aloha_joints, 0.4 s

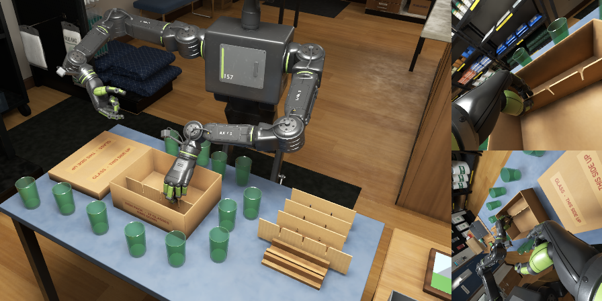R joints 68 100 -76 104 148 -69 69, 370 -340 298, 0 100 0, 33 0 -94, 43, tips 15 7 125, 15 87 125, 6 44 75, -10 40 66, -22 39 59. L joints 72 5 -98 91 27 -79 91, 506 -95 82, 10 -2 -99, -99 10 -10, 5, tips 15 -37 124, 24 -57 125, 6 -57 125, -10 -40 62, -22 -40 56. Torso joints 463. Base. Camera 1361 344 981, -77 -24 -60, -32 95 3
[1.256, 0.079, -1.708, 1.584, 0.476, -1.372, 1.595, 0.06, 0.015, -0.037, 0.124, 0.024, -0.057, 0.125, 0.006, -0.057, 0.125, -0.010, -0.040, 0.062, -0.022, -0.040, 0.056, 1.181, 1.741, -1.319, 1.818, 2.579, -1.206, 1.207, 0.45, 0.015, 0.007, 0.125, 0.015, 0.087, 0.125, 0.006, 0.044, 0.075, -0.010, 0.040, 0.066, -0.022, 0.039, 0.059, 0.463, 0.000, 0.000, 0.000]

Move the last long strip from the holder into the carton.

[1.264, 0.083, -1.700, 1.595, 0.485, -1.382, 1.590, 0.06, 0.015, -0.036, 0.124, 0.024, -0.057, 0.125, 0.006, -0.057, 0.126, -0.010, -0.041, 0.065, -0.021, -0.039, 0.059, 1.181, 1.741, -1.319, 1.818, 2.579, -1.206, 1.207, 0.44, 0.015, 0.007, 0.125, 0.015, 0.086, 0.125, 0.006, 0.044, 0.075, -0.010, 0.040, 0.066, -0.021, 0.039, 0.059, 0.463, 0.000, 0.000, 0.000]
